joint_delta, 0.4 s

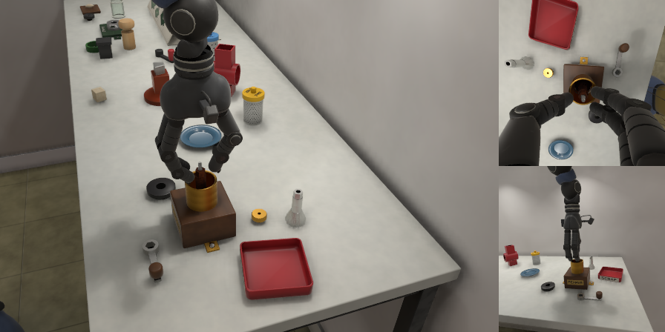R joints -29 133 26 109 -67 31 -32, 684 -476 138, 0 0 -100, -98 22 0, 29, tips 0 -27 176, 15 25 178, -15 25 178. Torso joints 494. Base. Camera 408 -1071 618, 43 68 -59, 85 -53 2

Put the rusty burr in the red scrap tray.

R500500500500500500500487t500507500i500493500m500493500 B500500500
